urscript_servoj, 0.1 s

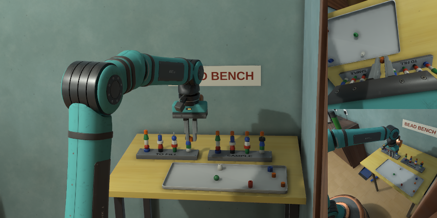R joints 33 8 96 0 75 -15, 624 -373 121, 0 0 -100, 32 95 -1, 13. Camera -1025 -99 757, 95 -11 -30, -13 -99 -5
servoj([0.5826, 0.1449, 1.6807, -0.0053, 1.3136, -0.2578])
rq_move(226)

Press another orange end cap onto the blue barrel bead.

servoj([0.5010, 0.1966, 1.6156, 0.0008, 1.3249, -0.1774])
rq_move(234)
